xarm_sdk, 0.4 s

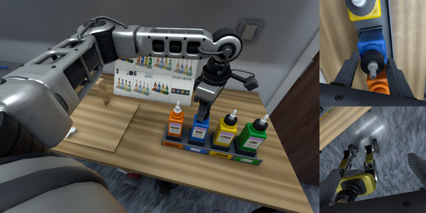R 310 -211 444, 0 0 -100, 0 -100 0, 110. L 446 128 157, 0 0 -100, -100 -1 0, 44. Base. Head 37 42. Camera 107 50 471, 59 45 -67, 60 -80 0
right.set_servo_cartesian([309.7, -211.4, 443.9, -180.0, 0.0, 0.0])
right.set_gripper_position(850)
left.set_servo_cartesian([446.0, 128.2, 156.7, 179.8, 0.2, -89.5])
left.set_gripper_position(338)
base.move(0.0, 0.0, 0.0)
head.move(37.0, 42.1)

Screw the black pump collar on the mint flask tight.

right.set_servo_cartesian([309.9, -211.7, 444.2, -180.0, 0.0, 0.0])
left.set_servo_cartesian([446.1, 128.4, 156.8, 179.8, 0.2, -79.5])
base.move(-0.2, 0.0, 0.0)
head.move(36.8, 42.0)
